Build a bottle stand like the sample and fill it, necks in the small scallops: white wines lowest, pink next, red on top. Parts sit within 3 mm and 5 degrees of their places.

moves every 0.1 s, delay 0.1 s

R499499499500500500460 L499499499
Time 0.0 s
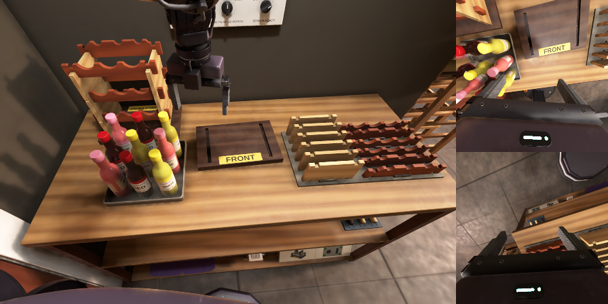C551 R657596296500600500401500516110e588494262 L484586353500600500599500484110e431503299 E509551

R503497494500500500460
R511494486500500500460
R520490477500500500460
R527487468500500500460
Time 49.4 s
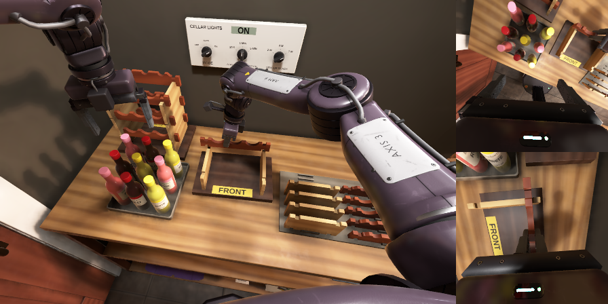C550 R499649383483598502511500599012e548556319 L441586338500600500598500521110e411503268 E488550

hold
hold
hold
R502500498
R503502498499500499500
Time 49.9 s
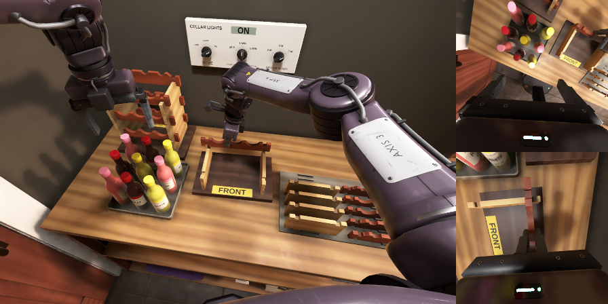C550 R499649383483598502511500599012e549556320 L441586338500600500598500521110e411503268 E488550

R503504497
R501505497
R502507498
R501507497
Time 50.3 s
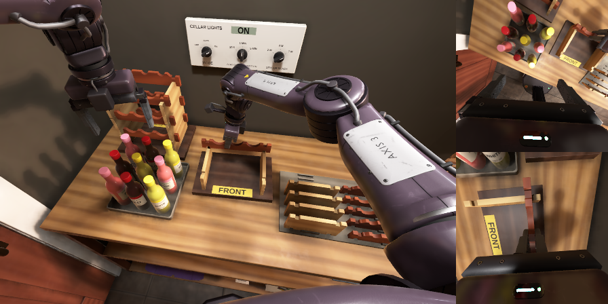C550 R500652383483599501511500599012e547557319 L441586338500600500598500521110e411503268 E488550

R501506497
R501506497
R501506497
R501506498
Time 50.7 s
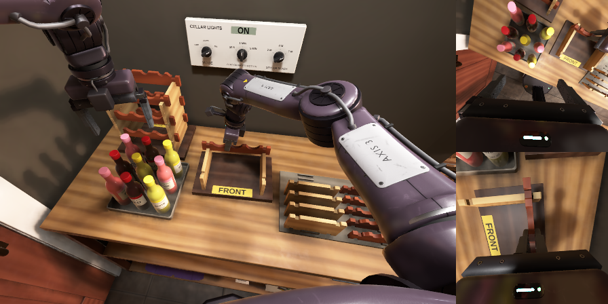C550 R500655383484599501511501599012e546560319 L441586338500600500598500521110e411503268 E488550

R501504498
hold
hold
hold
R501500497500500500515
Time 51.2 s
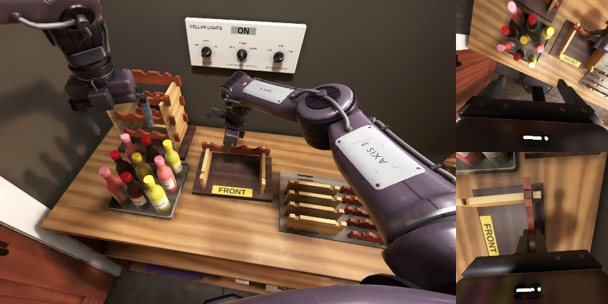C550 R500656383483599501511500599012e544561319 L441586338500600500598500521110e411503269 E488550

hold
R501500497
hold
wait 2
R501492497
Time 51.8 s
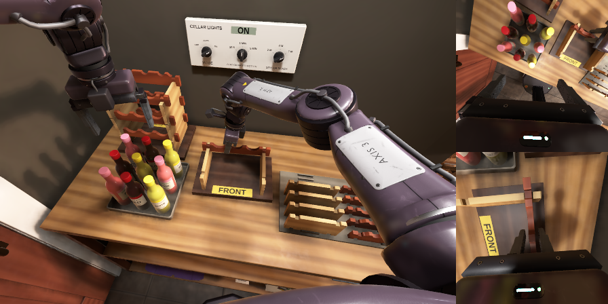C550 R500657383483599501511500599027e545561319 L441586338500600500598500521110e411503269 E488550

R501480497
R504475496
R508478495
R520485491500501499500
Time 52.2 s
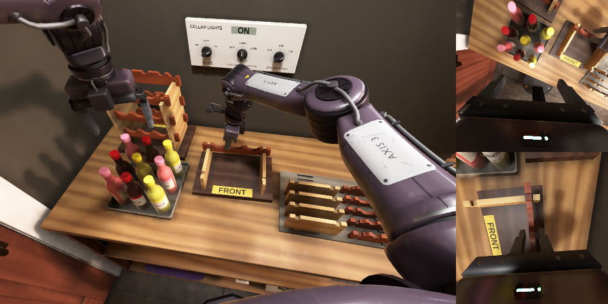C550 R500650383483599502511500599027e548557319 L441586338500600500598500521110e411503268 E488550

R534490487500501497500
R546494484499500496500
R550497482499500497500
R552499482499501497500
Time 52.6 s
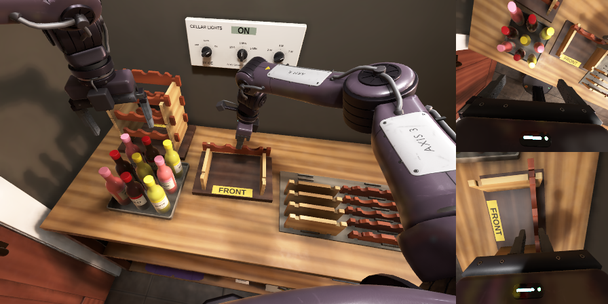C550 R511646379486599502512500599027e564551319 L441586338500600500598500521110e411503268 E488550

R552500481499501496500
R552502482499501495500
R551503483500500496500
R551505483499500496500
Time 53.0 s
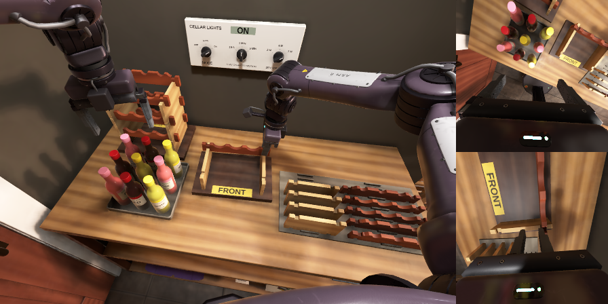C550 R536646371493600501513500599027e583549314 L441586338500600500598500521110e411503269 E488550

R552507483499501496500
R551507484500501496500
R551507484499501496500
R551507485499500496500
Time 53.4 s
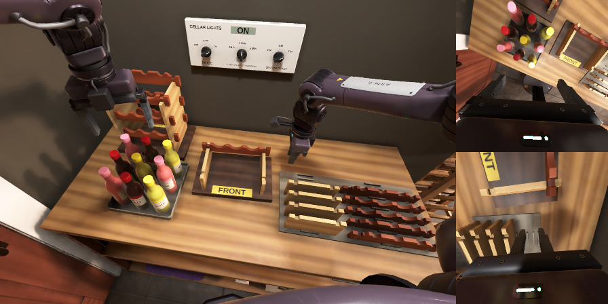C550 R559649364498600500514500599027e597549307 L441586338500600500598500521110e411503269 E488550

R551508484499500496500
R550508484500501496500e516499485 Le503501502
R551509484500501495500
R551508485500501496500
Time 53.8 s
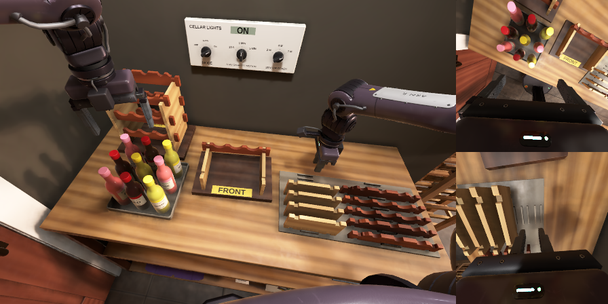C550 R582653358504600499515500599027e607549298 L440586339500600500598500521110e411503269 E488550

R551508485499501496500
R551508484499500496500
R550508485500500496500
R550509485500501495500
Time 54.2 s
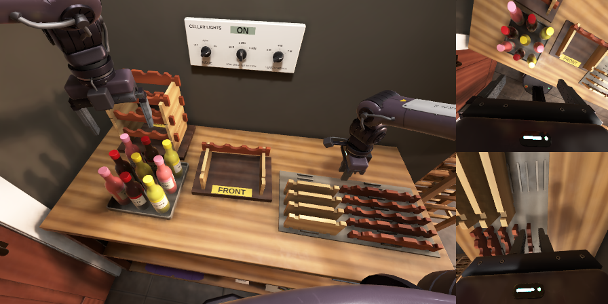C550 R605657352510600498515500599027e614550291 L440586339500600500598500521110e411503269 E488550

R550508484499501495500
R544506486
R533505490500500497500
R520503493
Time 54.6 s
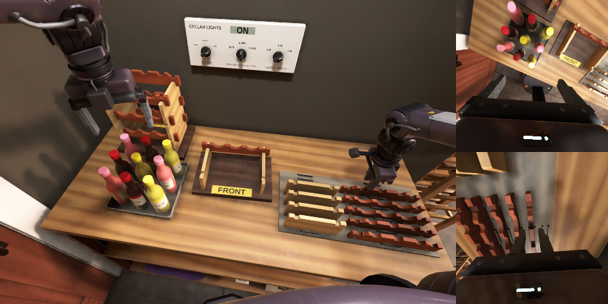C550 R626661346515599497516501599027e618552285 L440586339500600500598500521110e410503269 E488550

R507500496
hold
hold
R499498499
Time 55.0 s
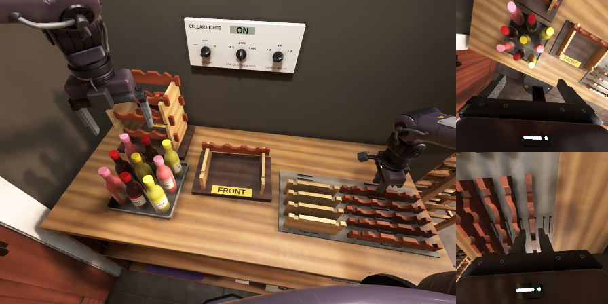C550 R631662344517598497516500599027e618552284 L440586339500600500598500521110e410503269 E488550

hold
hold
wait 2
R498498500
hold
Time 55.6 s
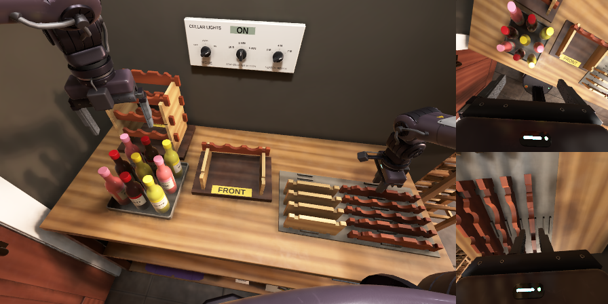C550 R631662344517598497516500599027e619552284 L440586339500600500598500521110e410503269 E488550

R498499500
hold
hold
R499511498
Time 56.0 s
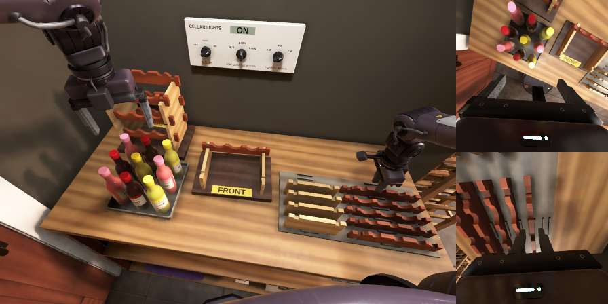C550 R631662345517598497516500599027e618552284 L440586339500600500598500521110e410503269 E488550

R500524498
R500528498
R499525499
R499514499
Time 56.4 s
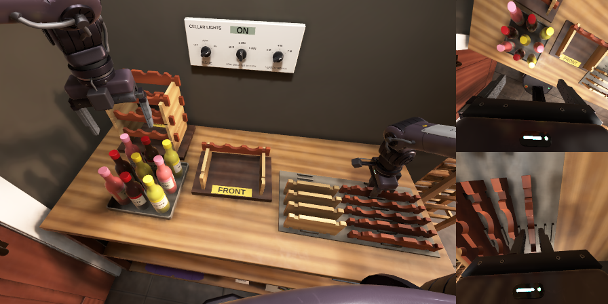C550 R631672345517598497516500599027e616555288 L440586339500600500598500521110e410503269 E488550

hold
hold
R499498498500500500473
hold
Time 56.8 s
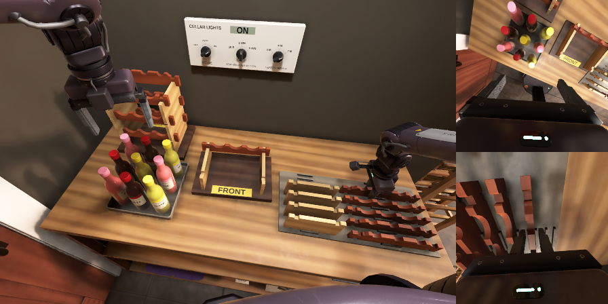C550 R631675345517598497516500599027e615557289 L440586339500600500598500521110e410503269 E488550

hold
hold
hold
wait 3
R500489499
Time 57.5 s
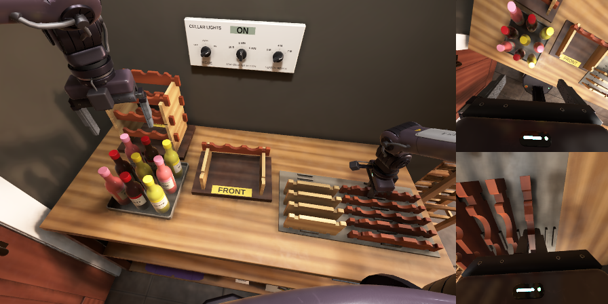C550 R631675345517598497516500599011e614557290 L440586339500600500598500521110e410503269 E488550

R498480499
R490476500
R481477501
R468478503
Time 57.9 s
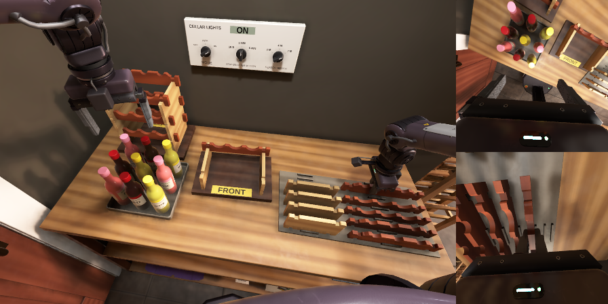C550 R629668345517598497516500599011e616554287 L440586339500600500598500521110e410503269 E488550

R457479505
R450481506
R449483505500499500500
R450484504
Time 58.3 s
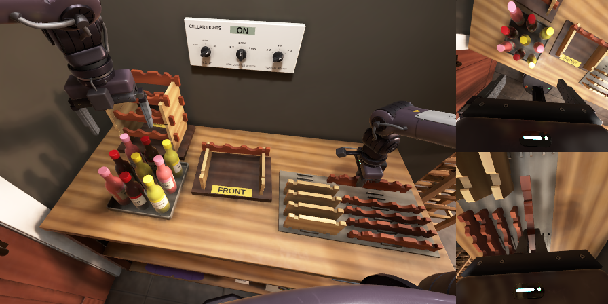C550 R612659347517598497516500599011e616552288 L440586339500600500598500521110e410503269 E488550

R450484504
R449485503
R448487502500499500500
R448488501
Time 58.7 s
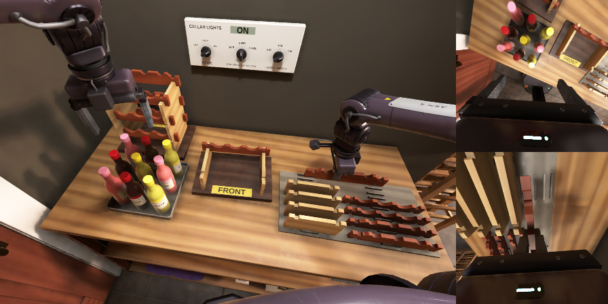C550 R593654350517598497515500599011e611550295 L440586339500600500598500521110e411503269 E488550

R448488501e474495524
R448489501e472495524
R448490501500499500500e470496523
R447492500e464492524
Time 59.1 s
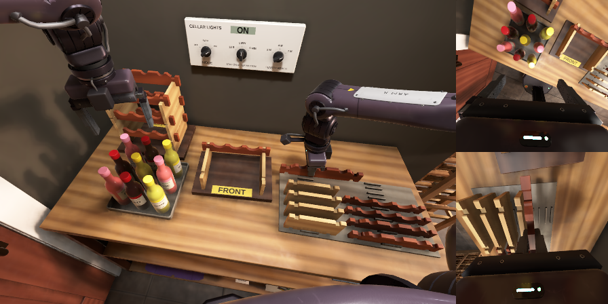C550 R568648351517598497514500599011e601548304 L440586339500600500598500521110e411503269 E488550

R447494500e458487524
R447496501500499500500e455488522
R448497501
R448499500e456498515
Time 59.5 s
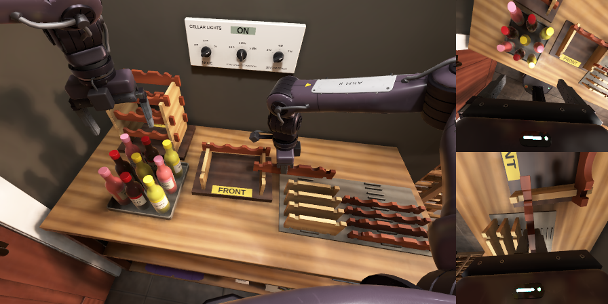C550 R545646352518598498513500599011e585544313 L441586339500600500598500521110e411503269 E488550

R447500500e451497513
R447500500501499500500e450501510
R448501500
R449503500
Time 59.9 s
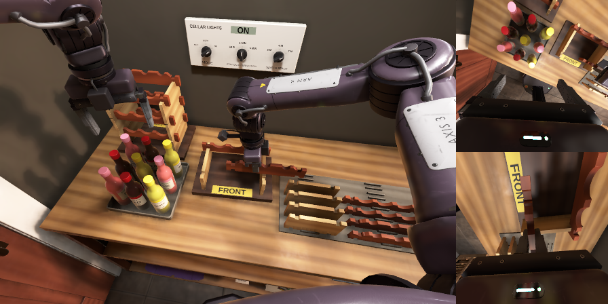C550 R521646352518598498512500599011e565543319 L441586338500600500598500521110e411503268 E488550

R451503500500499500500
R461504499
R473503500
R487502499
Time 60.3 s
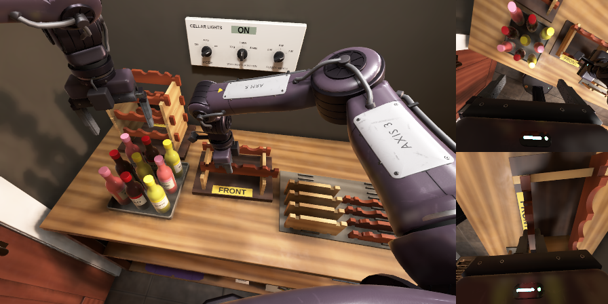C550 R501648353518598498511500599011e546547319 L441586338500600500598500521110e412503268 E488550

hold
R502499499
hold
hold
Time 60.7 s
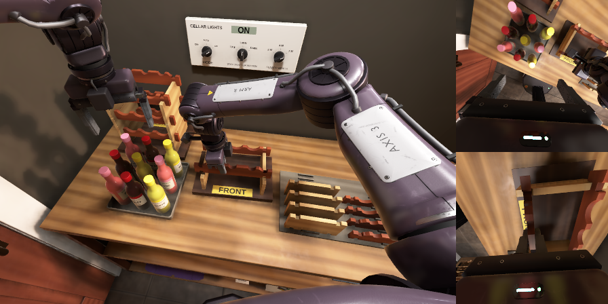C550 R497649353518598498511500599011e542548319 L441585338500600500598500521110e411503268 E488550

hold
hold
hold
R503499499
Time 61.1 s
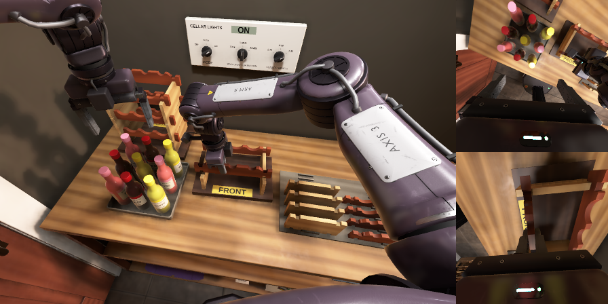C550 R497648353518598498511500599011e542548319 L441586338500600500598500521110e411503268 E488550

R504500499
hold
hold
hold
R501502498
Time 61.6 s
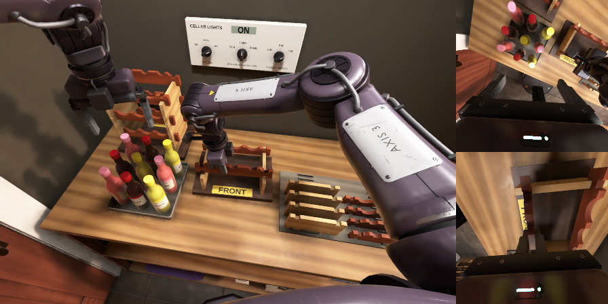C550 R498649353518598498511500599011e542548319 L441586338500600500598500521110e411503268 E488550

R501506498
R501508498
R501508499
R500507499
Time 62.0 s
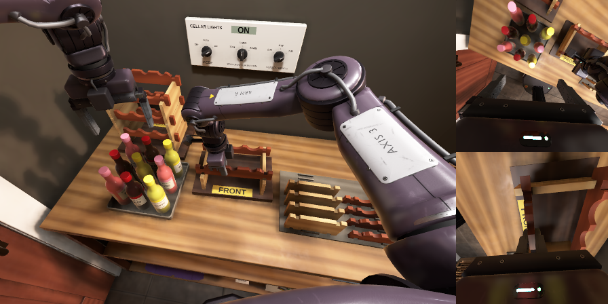C550 R498651353518598498511500599011e542549319 L441586338500600500598500521110e411503268 E488550

R500506499
R501507498
R501507498
R501504498
